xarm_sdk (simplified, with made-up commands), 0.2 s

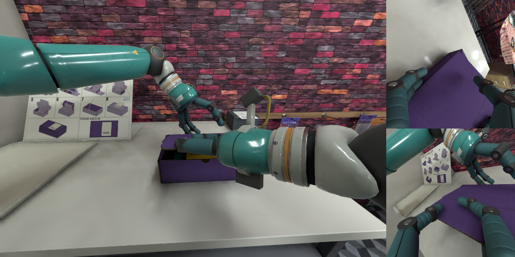R 424 25 126, 62 73 -28, 65 -68 -33, 26, tips 0 -23 146, 12 20 148, -12 22 147. L 567 -11 101, -4 -63 -78, -49 -66 56, 92, tips 0 53 145, 12 -52 147, -12 -61 145. Base. Camera 200 5 251, 92 6 -39, 7 -100 0
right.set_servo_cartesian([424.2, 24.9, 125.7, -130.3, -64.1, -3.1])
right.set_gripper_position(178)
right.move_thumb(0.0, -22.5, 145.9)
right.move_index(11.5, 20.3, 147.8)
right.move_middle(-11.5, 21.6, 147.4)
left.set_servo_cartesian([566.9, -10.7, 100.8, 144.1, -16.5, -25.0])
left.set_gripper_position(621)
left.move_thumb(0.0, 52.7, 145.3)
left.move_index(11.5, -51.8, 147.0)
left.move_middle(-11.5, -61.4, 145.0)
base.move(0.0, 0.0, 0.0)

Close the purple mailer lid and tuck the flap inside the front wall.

right.set_servo_cartesian([434.0, 27.0, 122.1, -133.7, -63.9, 1.2])
right.set_gripper_position(141)
right.move_thumb(0.0, -18.8, 145.6)
right.move_index(11.5, 18.3, 146.8)
right.move_middle(-11.5, 17.6, 146.4)
left.set_servo_cartesian([559.5, -12.3, 97.7, 143.0, -14.3, -23.5])
left.set_gripper_position(513)
left.move_thumb(0.0, 52.9, 145.3)
left.move_index(11.5, -52.1, 146.9)
left.move_middle(-11.5, -33.4, 146.0)
base.move(0.0, 0.1, 0.0)
